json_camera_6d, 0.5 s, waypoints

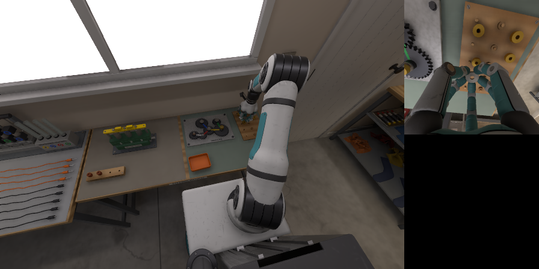R 283 -111 1014, 0 55 83, 84 45 -30, 23, tips 0 -19 146, 19 -6 147, 12 17 147, -11 16 147, -17 -6 146. Base. Head -12 56. Camera 854, 0 -56 -83
{"arm": {"position": [0.283, -0.111, 1.014], "rotation": [0.544, -0.698, 0.466, 0.839, 0.453, -0.301], "gripper": 0.023, "thumb": [0.000, -0.019, 0.146], "index": [0.019, -0.006, 0.147], "middle": [0.012, 0.017, 0.147], "ring": [-0.011, 0.016, 0.147], "little": [-0.017, -0.006, 0.146]}, "base": [0.000, 0.000, 0.000], "head": [-0.208, 0.978]}

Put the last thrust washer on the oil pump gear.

{"arm": {"position": [0.104, -0.070, 0.983], "rotation": [0.543, -0.697, 0.468, 0.840, 0.452, -0.302], "gripper": 0.008, "thumb": [0.000, -0.012, 0.142], "index": [0.007, -0.002, 0.140], "middle": [0.006, 0.006, 0.141], "ring": [-0.003, 0.007, 0.142], "little": [-0.009, -0.003, 0.141]}, "base": [0.000, 0.000, 0.000], "head": [-0.210, 0.978]}
